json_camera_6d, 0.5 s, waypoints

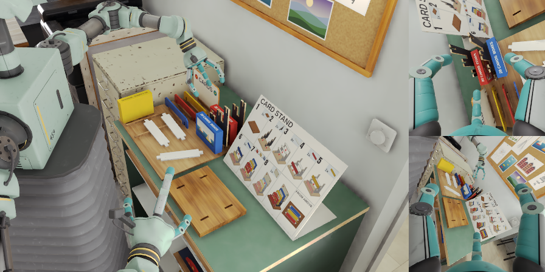R -96 143 839, 10 -55 83, 97 -14 -21, 142, tips 0 -82 147, 71 41 147, -71 41 147. L 18 -194 1407, 48 85 23, -76 53 -38, 104, tips 0 64 147, 50 -29 147, -50 -29 147. Base. Camera 1017, 1 -77 -64
{"right": {"position": [-0.096, 0.143, 0.839], "rotation": [-0.234, -0.824, -0.516, 0.967, -0.140, -0.214], "gripper": 0.142, "thumb": [0.000, -0.082, 0.147], "index": [0.071, 0.041, 0.147], "middle": [-0.071, 0.041, 0.147]}, "left": {"position": [0.018, -0.194, 1.407], "rotation": [0.444, -0.002, -0.896, -0.759, 0.531, -0.378], "gripper": 0.104, "thumb": [0.000, 0.064, 0.147], "index": [0.050, -0.029, 0.147], "middle": [-0.050, -0.029, 0.147]}, "base": [0.000, 0.000, 0.000]}

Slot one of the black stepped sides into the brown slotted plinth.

{"right": {"position": [-0.096, 0.143, 0.839], "rotation": [-0.235, -0.823, -0.517, 0.966, -0.141, -0.215], "gripper": 0.142, "thumb": [0.000, -0.082, 0.147], "index": [0.071, 0.041, 0.147], "middle": [-0.071, 0.041, 0.147]}, "left": {"position": [0.030, -0.151, 1.430], "rotation": [0.406, -0.068, -0.911, -0.783, 0.489, -0.385], "gripper": 0.067, "thumb": [0.000, 0.048, 0.147], "index": [0.031, -0.018, 0.147], "middle": [-0.031, -0.018, 0.147]}, "base": [0.000, 0.000, 0.000]}
